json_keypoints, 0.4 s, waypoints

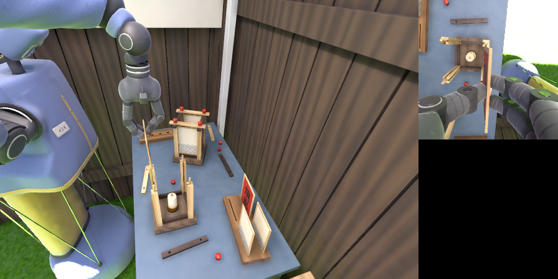R 552 -224 1246, -5 -2 -100, -95 -29 5, 0, tips 0 -12 176, 15 9 178, -15 10 178. Base. Camera 735 -776 1626, 4 80 -60, 100 -1 5
{"arm": {"points": [557.7, -222.1, 1365.9, 561.5, -221.1, 1245.5, 542.4, -227.0, 1246.5], "thumb": [0.0, -12.0, 176.1], "index": [15.2, 9.2, 178.2], "middle": [-15.2, 9.5, 177.7]}, "base": [0.0, 0.0, 0.000]}

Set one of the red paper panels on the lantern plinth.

{"arm": {"points": [550.0, -221.6, 1363.7, 561.4, -221.8, 1243.8, 542.2, -227.5, 1243.7], "thumb": [0.0, -0.7, 171.2], "index": [15.2, -0.3, 174.4], "middle": [-15.2, 0.9, 174.0]}, "base": [0.1, 0.1, 0.000]}
